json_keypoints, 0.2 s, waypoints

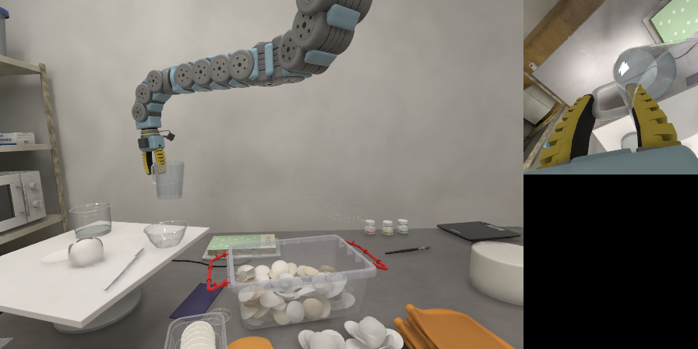R 774 154 295, -8 -3 -100, -94 -33 8, 41. Base. Camera -219 561 410, 71 -69 -14, -70 -71 -4
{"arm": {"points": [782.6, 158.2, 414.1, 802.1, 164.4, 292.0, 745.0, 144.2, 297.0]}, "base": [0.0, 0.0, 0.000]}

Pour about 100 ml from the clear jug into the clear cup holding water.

{"arm": {"points": [786.7, 191.0, 425.4, 808.3, 193.3, 304.6, 757.4, 183.0, 306.5]}, "base": [0.0, 0.1, 0.000]}
